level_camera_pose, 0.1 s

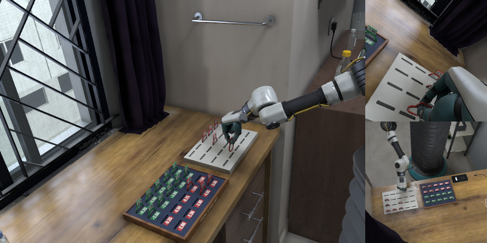R 112 692 1047, -6 100 5, -79 -8 61, 0, tips 15 39 124, 16 53 126, 6 44 69, -10 40 61, -21 39 55. Base. Camera 1531, -4 50 87, 100 9 0
R528673512494600505421492561000t500500500i500500500m500500500r500500500l500500500 B500500500

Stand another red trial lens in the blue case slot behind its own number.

R525666507494600505421492561000t500506498i500494498m500500497r500501498l500501498
